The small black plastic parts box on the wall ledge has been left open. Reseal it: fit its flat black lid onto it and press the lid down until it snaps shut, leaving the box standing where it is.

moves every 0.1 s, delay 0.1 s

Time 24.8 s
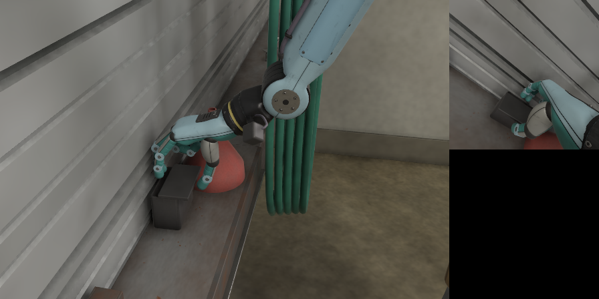C529 R481610418471596505406471515058t515510624i524583626m507583625r490540566l478539559e569488397

R505500499502500514500t500504500i500495500m500495500
R503501500502500513500t500504500i500495500m500495500
R500502501501500509500t500504500
R497502501501500506500t500500499i500498500m500499500
R495501501t500506499i499496499m500496499r500500499
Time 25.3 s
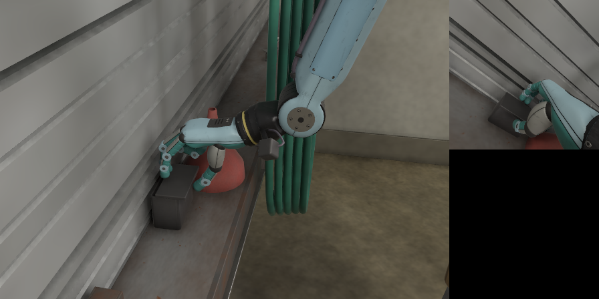C529 R481611418455589507412455514043t515517624i524575626m506575626r490540566l478539559e568491402

R495500501t500501500i500499500m500499500r500500501
R495499501t500502501i500499500m500499500r500500501
Ri500502500m500502500
R498499500i500501500m500501500
hold
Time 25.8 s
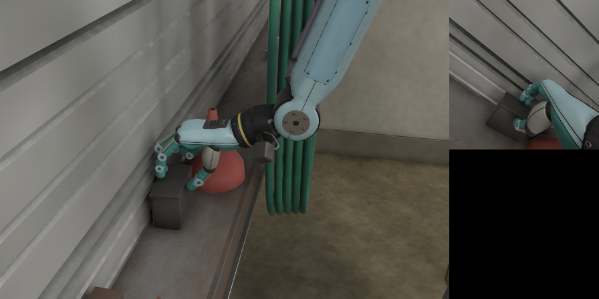C529 R479611419454588507413453514040t515519625i524574625m506574625r490540566l478539559e566493403

hold
hold
R505496499499500492500t500500499
R509493498497500484500
R511492498497500479500
R511495498497500478500
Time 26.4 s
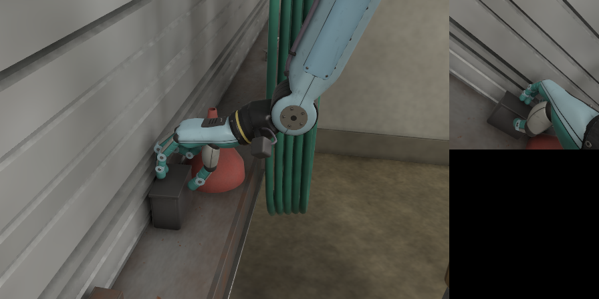C529 R480611418461592506409460515040t515520624i524574625m506574625r490540566l478539559e568491400

R508502499498500484500
R505507499
R504510500
R504511499
R504514499
